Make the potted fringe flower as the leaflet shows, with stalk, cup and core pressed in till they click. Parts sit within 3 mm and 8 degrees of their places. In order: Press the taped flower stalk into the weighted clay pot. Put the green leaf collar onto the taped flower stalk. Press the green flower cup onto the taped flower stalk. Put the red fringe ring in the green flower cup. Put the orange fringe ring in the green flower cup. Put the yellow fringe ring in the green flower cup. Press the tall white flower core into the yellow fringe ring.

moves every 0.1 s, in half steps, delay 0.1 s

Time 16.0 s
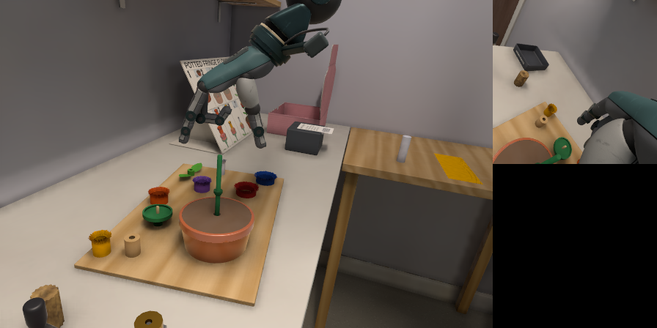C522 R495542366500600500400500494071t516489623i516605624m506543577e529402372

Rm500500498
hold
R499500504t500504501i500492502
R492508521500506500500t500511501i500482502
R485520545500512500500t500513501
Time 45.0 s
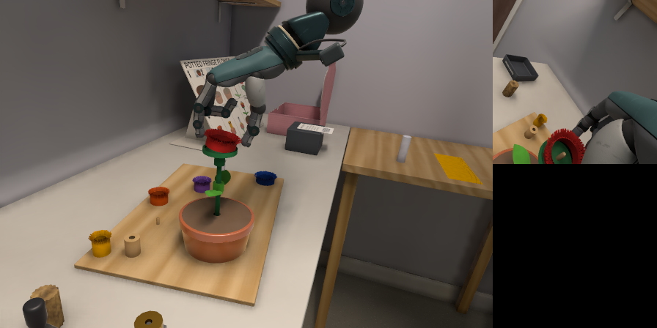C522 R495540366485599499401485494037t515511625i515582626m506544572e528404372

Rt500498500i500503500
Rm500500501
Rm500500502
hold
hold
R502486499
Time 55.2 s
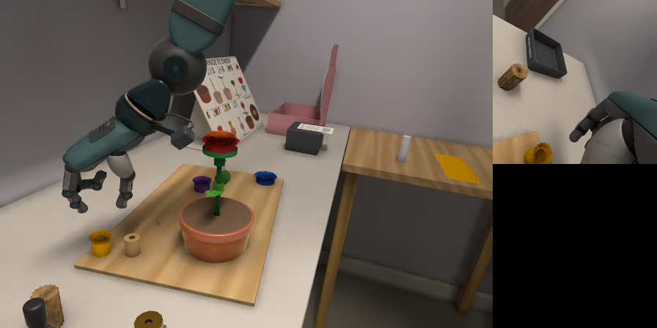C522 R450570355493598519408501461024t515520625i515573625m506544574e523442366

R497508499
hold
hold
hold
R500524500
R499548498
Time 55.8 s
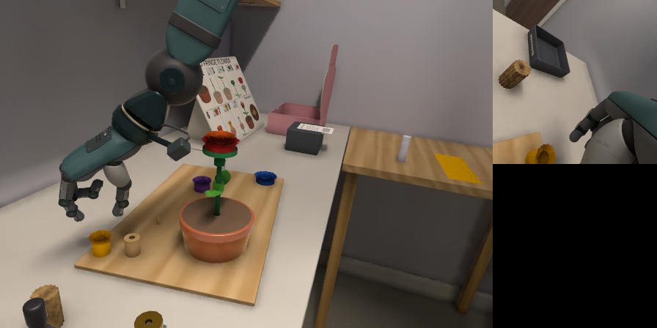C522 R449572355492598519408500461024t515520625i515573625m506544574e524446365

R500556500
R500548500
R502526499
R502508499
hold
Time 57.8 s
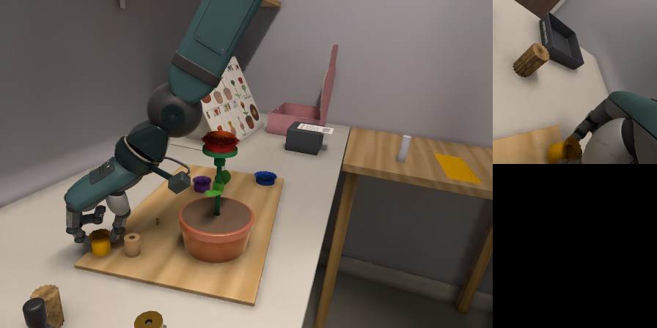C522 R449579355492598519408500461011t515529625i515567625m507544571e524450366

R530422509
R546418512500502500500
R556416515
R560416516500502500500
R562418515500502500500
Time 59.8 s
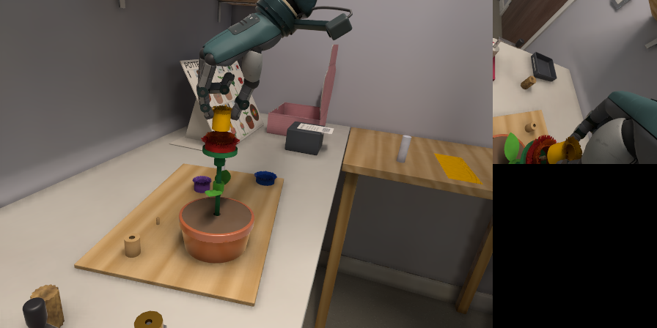C522 R494532366490598519406497466011t515529625i515567625m507544571e533393370

R499508498501498496500
R499512498
R500516500
R501520502500500500500
R501522502t500502500i500497500
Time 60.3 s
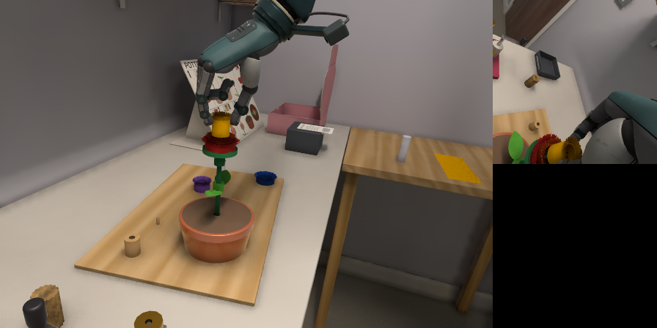C522 R494535366492598519406499465011t515529625i515567625m507544571e532396370

R500516500t500501500i500499500
Rt500499500i500501500
Rt500497500i500504500
Rt500495500i500506500
Rt500490499i500509500m500500502
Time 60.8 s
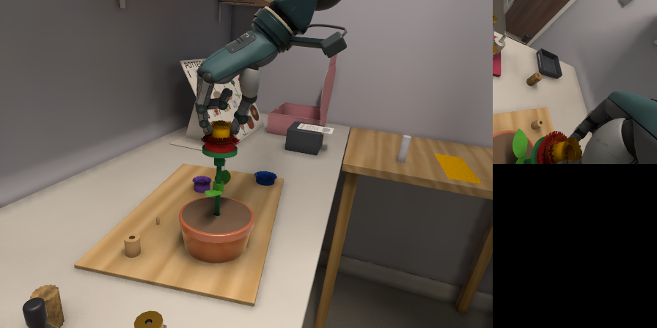C522 R494537366491598519406499465014t515527625i515568625m507544571e531398370

Rt501490499i500509500
Rt500495499i500503500m500500503
Rt500499500i500498500
Rt500502500
hold
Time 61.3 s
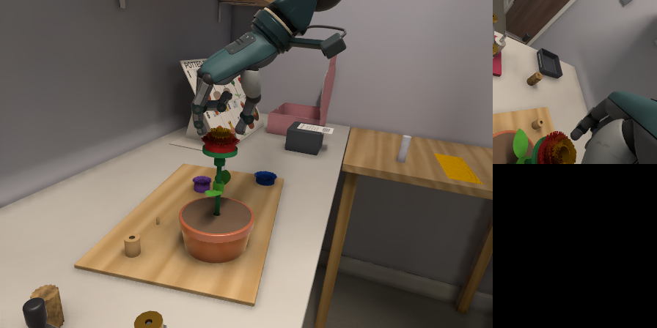C522 R494538366492598519406499465026t515518624i515575625m507544574e531398370

hold
R500484513500504500500
R499472528497510499500t500504500i500495500
R498488558496520499500
R497514585493530498500
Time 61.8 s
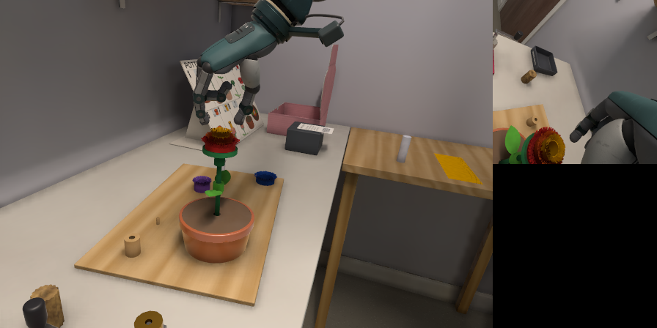C522 R494534372494598518404499473020t515522624i515571625m507544574e532395374

R494530597493534498500i500498500
R494536597494532500500t500501500i500498500m500500498
R495540594494532500500m499500500
R497544594494532500500t500502500i500498500m500500499
R497546594494530500500t500501500i500501500m500500502
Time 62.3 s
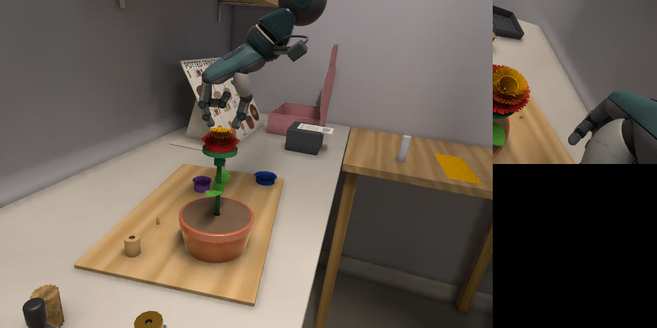C522 R493545397500599512400499504017t515524624i515568625m506543573e529405392

R496546592494530502500m500500501
R496548592494528502500
R498548591494528502500
R498546591494528502500
R498546591494528502500
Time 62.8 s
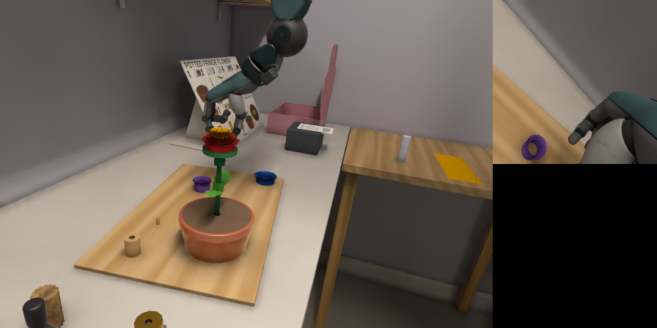C522 R491558421501600505405499532017t515524624i515569625m506543574e530418408

R498546591494526502500
R499544587494524502500
R500536570497520503500
R500524551499514503500
R501512527
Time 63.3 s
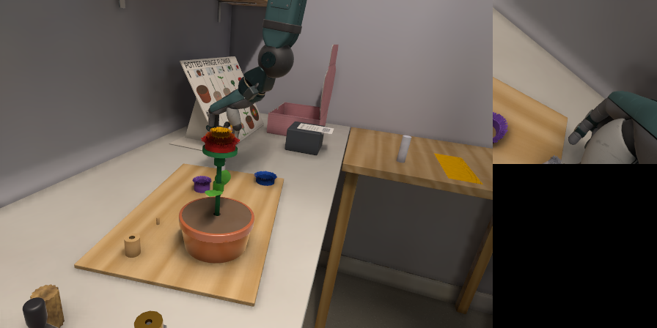C522 R490569441500600500414500550017t515524624i515569625m506543574e534430420

hold
hold
R503498501500500500500
hold
R500500500
hold
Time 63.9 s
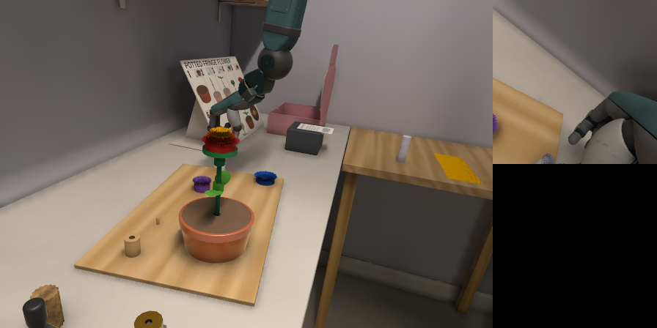C522 R490569442500600500414500551017t515524624i515569625m506543574e534431420

hold
R500526500
R499550498
R499556498
R500546500
R502528499
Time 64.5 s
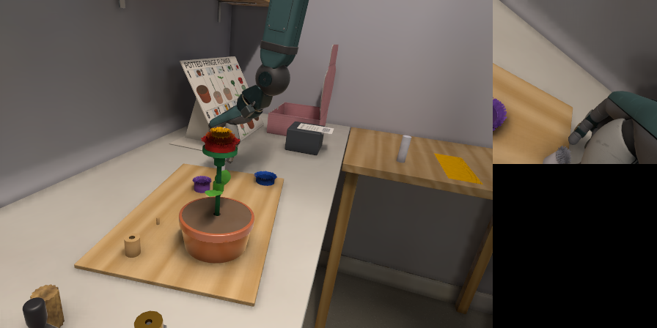C522 R490580441500600500414500551017t515524624i515569625m506543574e534442420

hold
hold
Rt500504500i500495500
hold
Rt500504500i500495500
Rt500504500i500495500
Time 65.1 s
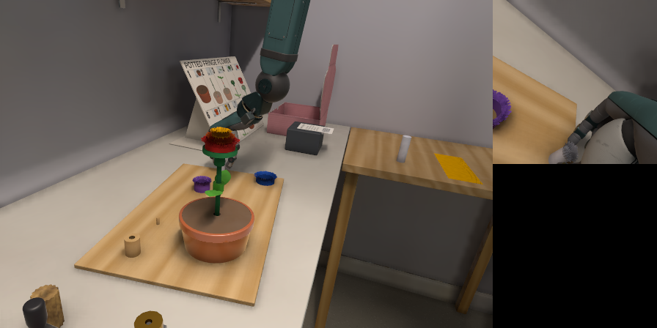C522 R490581441500600500414500551012t516528624i516565625m506543574e534443420

Ri500495500
Rt499503500i500495500
Rt499503500i500495500
Rt500499500i500498500
Rt501503499i501496498m500500499
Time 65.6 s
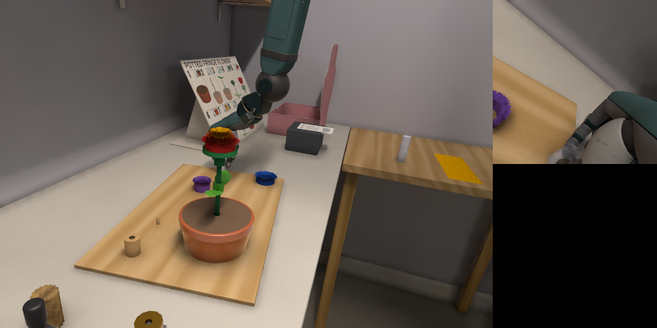C522 R490581441500600500414500551006t515531624i515560626m506543574e534443420

Rm500500497
Rt501506499i501496499
Rm500500497
Rm500500497
Ri500495499
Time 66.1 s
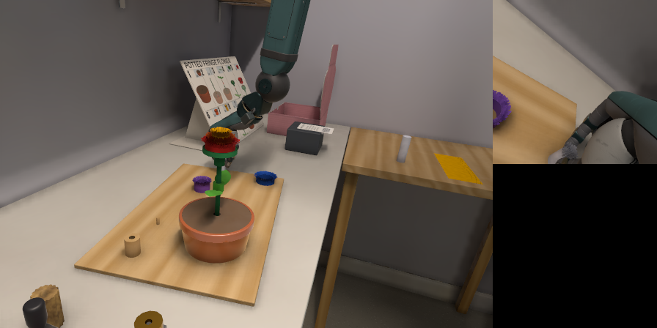C522 R490581441500600500414500551005t515532624i516560626m506544571e534443420

hold
R500496500
R500474494500498500500
R500448481500496500500
R501434453500492500500
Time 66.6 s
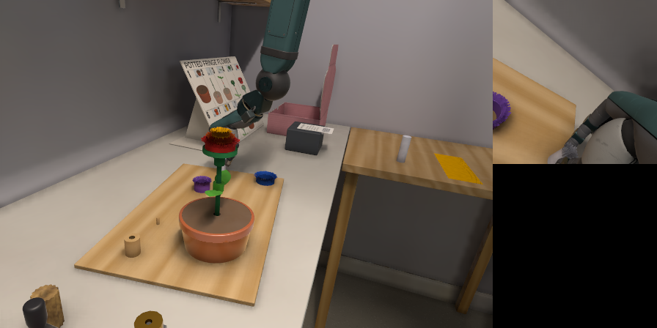C522 R490577440500600500413500550005t515531624i516559626m506544569e533437419

R503432427500486500500
R502430417501484502500
R502430415501484502500
R503430415500482500500
R503430415500482500500
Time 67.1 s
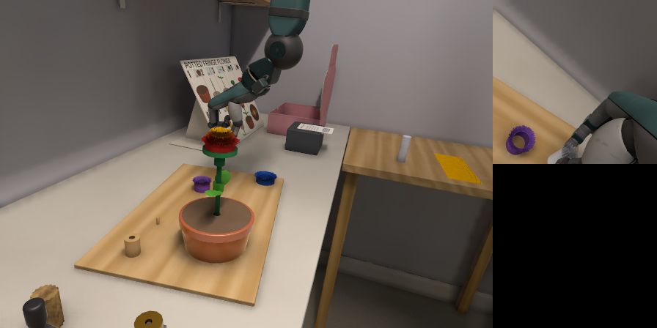C522 R491560423498600501408498540005t515531624i516559626m506544569e530420410

R501430413500482500500
R500430411498482501500
R501430413498482501500
R502430411500480500500
R503436406500478500500
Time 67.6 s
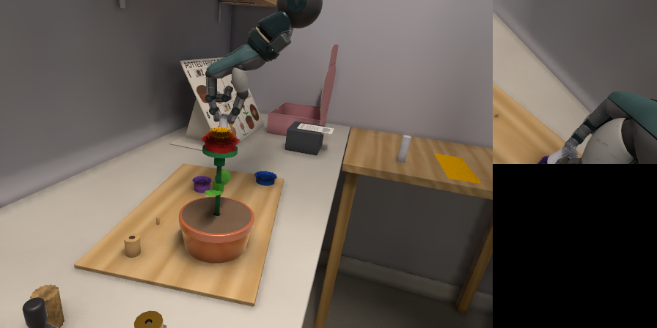C522 R492538398497600501402497521005t515531624i516559626m506544569e532397392

R502444405500478500500
R502458398499476503500
R504474396499476503500
R503494413498480501500
R502508434500484500500
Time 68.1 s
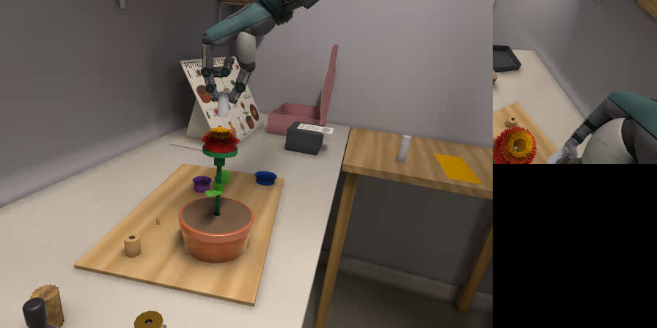C522 R494527373495600500400495500005t515531624i516559626m506544569e536388375

R501508464
hold
R501500496498500501500
hold
hold
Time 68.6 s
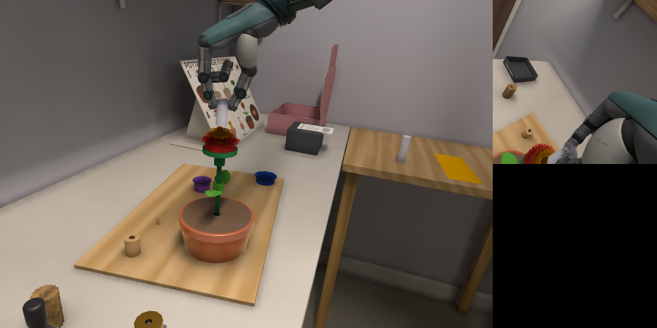C522 R494528366495600500400495494005t515531624i516559626m506544569e535389372

hold
hold
R500502500
R499506498
R497512499
R498520501
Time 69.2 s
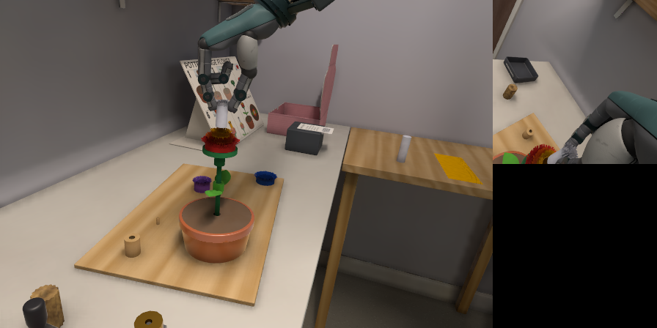C522 R494529366495600500400495494005t515531624i516559626m506544569e534391372

R501530502
R503532501t501503499i501496499
R503522501t500501500i500499500
R500508500t500499500i500501500
R500500500t500497500i499503500
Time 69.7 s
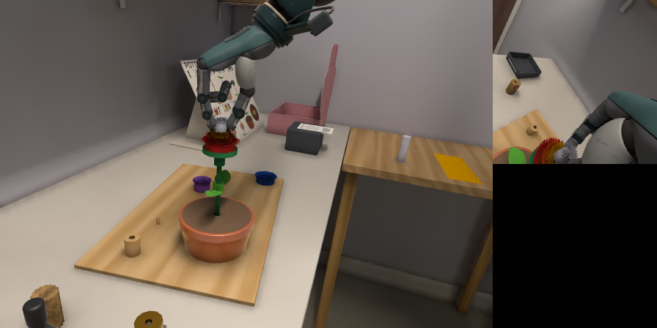C522 R494535366495600500400495494005t515531624i516559626m506544569e531396372

Rt500495500i499506500
Rt500493500i499510499m500500502
Rt500497500i500507499
Rm500500502
Rt500501500i500500501m500500502
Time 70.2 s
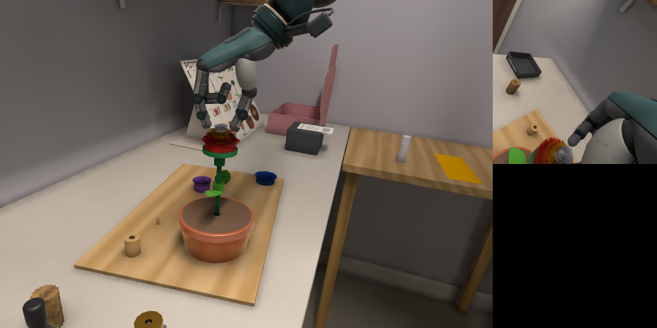C522 R494536366495600500400495494016t515525624i515569625m506544571e531396372

Ri500499500m500500502
Ri500499500m500500502
Rm500500502
hold
R500498500501500497500
R500490500500500494500
R500482500499500492500
R502486499
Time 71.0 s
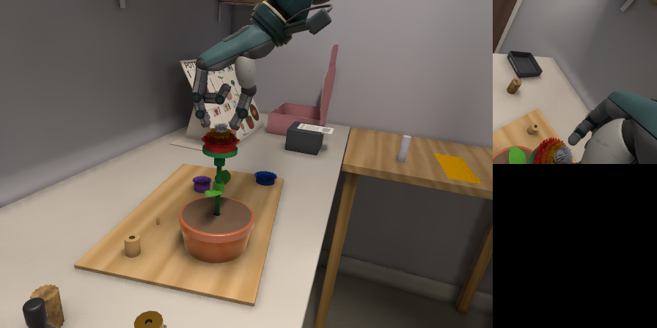C522 R494534366498600500400498494015t515525624i515568625m506543574e533394372

hold
hold
Rt500505500i500495500
hold
R501500502t500505500i500495500
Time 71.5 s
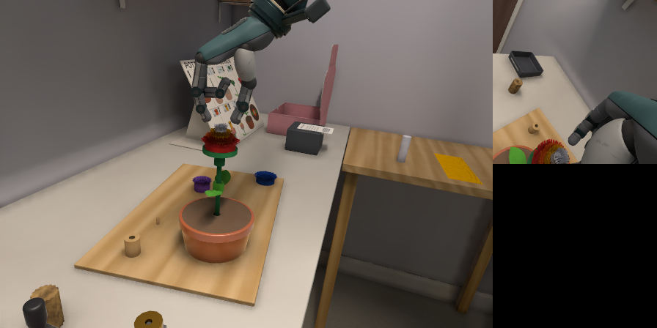C522 R494533366500600500400500494012t515527625i515566625m506543574e533393372

Rt500505500i500495500
Ri500495500
Rt500504500i501495500
Rt500505500i501495500
Rt500505500i501495500
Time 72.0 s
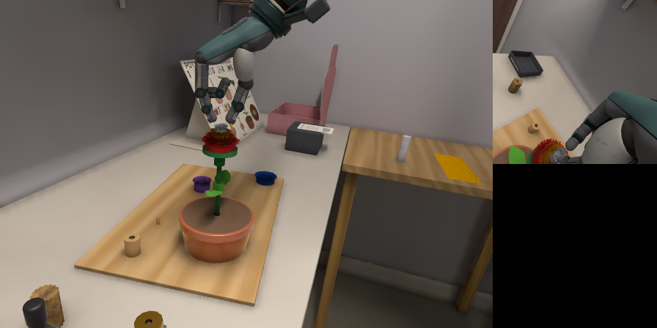C522 R494533366500600500400500494002t516534625i516559626m506543574e533393372

Rt499505500i500495500
Rt499505500i500495500
R500502500t500505500i501496500
R500510500t501503499i501496499
R500518500t501508497i501491497m500500498
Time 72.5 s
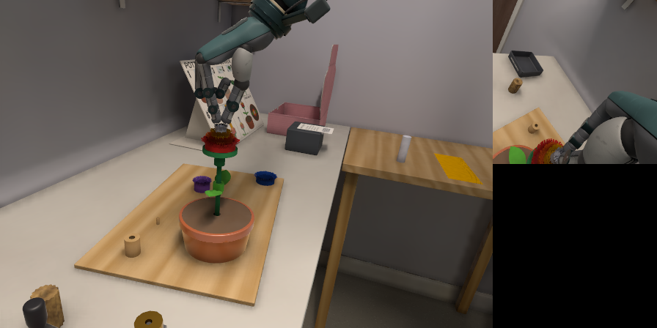C522 R494533366500600500400500494000t515540625i517553626m506543574e533393372

Ri501491497m500500497
R501514502m500500497
R501514502m500500497
Rm500500497
Rm500500497
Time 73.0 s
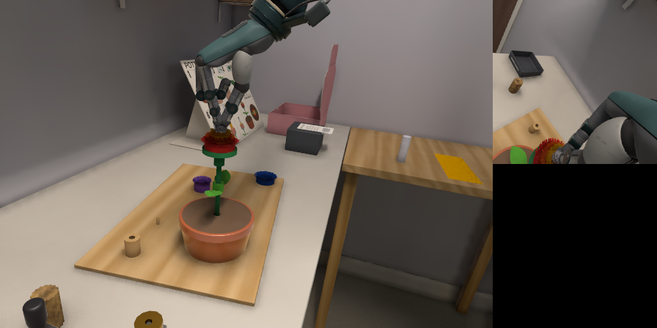C522 R494534366499600500400499494000t515541624i517551626m506544570e532394372

R501510502m500500497
R499492503m500500497
R501472504
R516452511500502500500m500501498
R534444520500504500500t501507498
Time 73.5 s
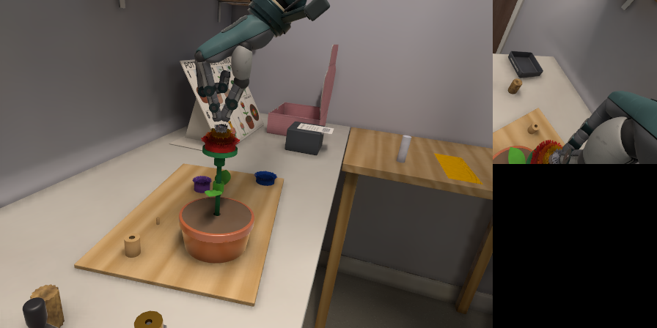C522 R494530366500600500400500495000t515541624i517551626m506544566e536388373

R554454531500508500500t501501499i501498499m500500501
R568466539500510500500t500491500i499510500m500500506
R571472544500512500500t500485500i498520501
R569474543499512498500t500485500i498517500m500500506
R555480532501510497500m500500502
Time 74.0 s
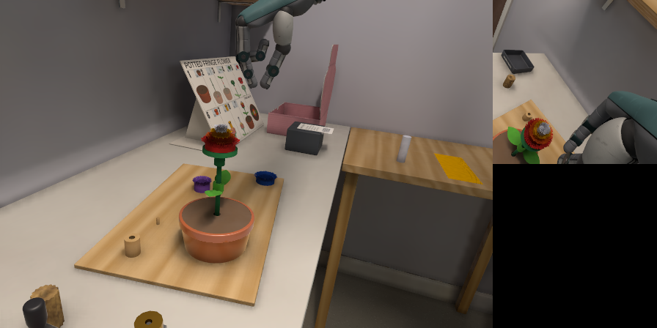C522 R511519376499600500400499504008t515531624i516564626m507544570e544377379

R537488524502506499500m500500502
R519494513500504500500m500500502
hold
hold
hold
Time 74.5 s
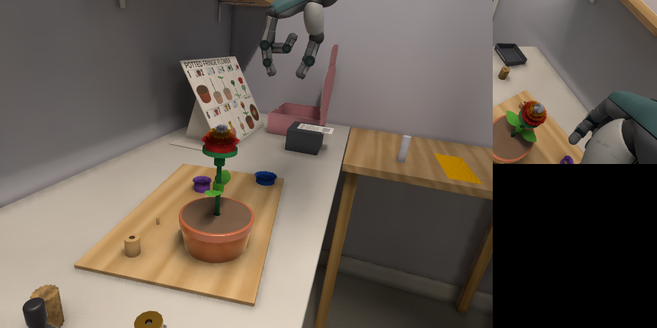C522 R517516380500600500400500508017t515524624i515570625m507544574e546375381

hold
hold
hold
hold
hold
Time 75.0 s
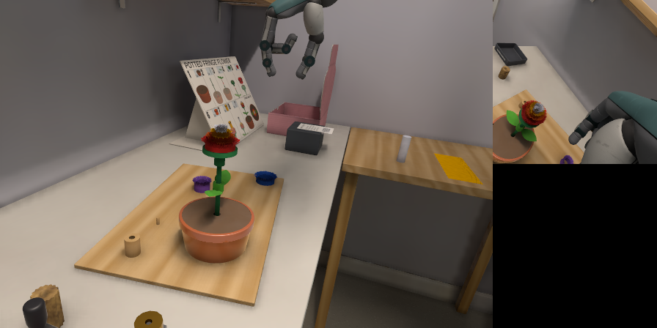C522 R517516380500600500400500508017t515524624i515570625m507544574e546375381

hold
hold
hold
hold
hold
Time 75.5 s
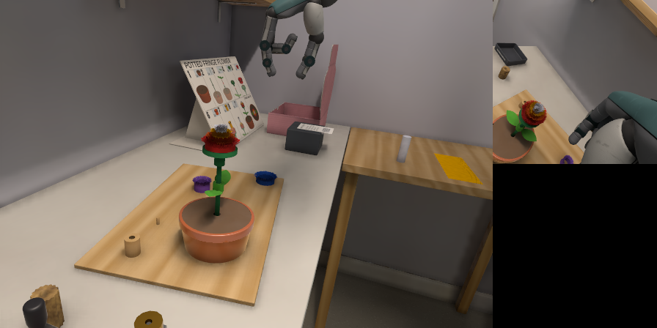C522 R517516380500600500400500508017t515524624i515570625m507544574e546375381

done
